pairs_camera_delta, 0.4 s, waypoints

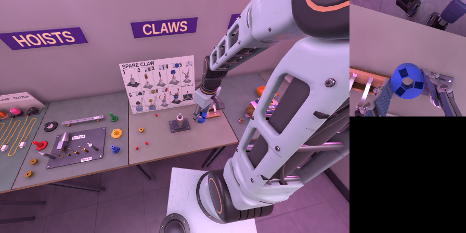R 130 -4 639, 0 56 83, -74 56 -38, 58. Camera 1520, 0 -56 -83

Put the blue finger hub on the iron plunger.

position x=-99 y=-42 z=-16 rotation rx=+0.0 ry=-13.5 rz=-19.5 grip=-9
